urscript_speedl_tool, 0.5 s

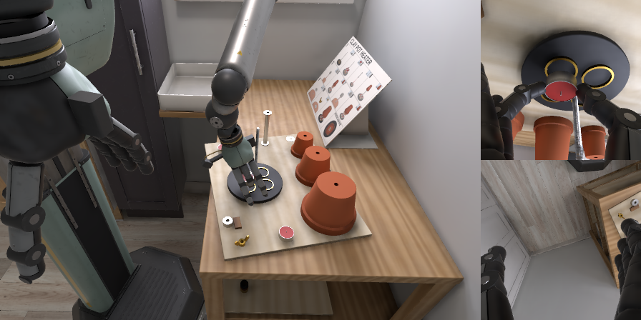R -157 233 206, 0 100 0, 30 0 95, 126, tips 0 -75 145, 23 74 147, 0 74 147, -23 74 147. L 24 573 609, 27 96 10, -34 0 94, 32, tips 0 26 145, 23 -88 140, 0 -24 146, -23 -78 145. Base. Camera 642, 1 64 77, 100 -1 0

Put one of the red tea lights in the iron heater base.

speedl(in_tool([0.000, -0.001, 0.000, 0.00, 0.00, 0.00]), a=5) # right
rq_move(0) # right
set_thumb([0.000, 0.000, 0.000]) # right
set_index([0.000, 0.000, 0.000]) # right
set_middle([0.000, 0.000, 0.000]) # right
set_ring([0.000, 0.000, 0.000]) # right
speedl(in_tool([0.002, 0.000, 0.031, 0.00, 0.00, 0.00]), a=5) # left
rq_move(220) # left
set_thumb([0.000, 0.000, 0.000]) # left
set_index([0.000, 0.000, 0.000]) # left
set_middle([0.000, 0.000, 0.000]) # left
set_ring([0.000, 0.000, 0.000]) # left
set_base([0.000, 0.000, 0.000])
